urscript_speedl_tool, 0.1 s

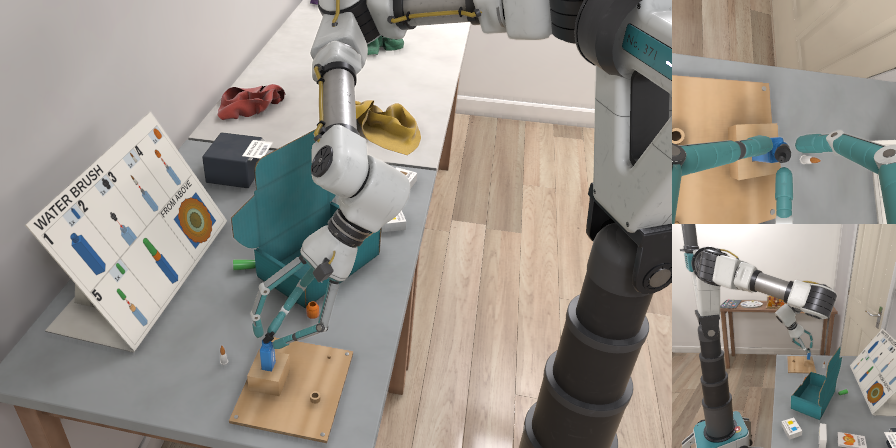R -104 781 753, -56 80 -22, -65 -26 71, 24, tips 0 -18 199, 16 9 200, -16 9 199. Base. Camera 893, 0 60 80, 100 0 0

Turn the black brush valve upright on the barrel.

speedl(in_tool([0.000, 0.000, 0.000, 0.00, 0.00, 0.00]), a=5)
rq_move(220)
set_thumb([0.000, 0.000, 0.000])
set_index([0.000, 0.000, 0.000])
set_middle([0.000, 0.000, 0.000])
set_base([0.000, 0.000, 0.00])
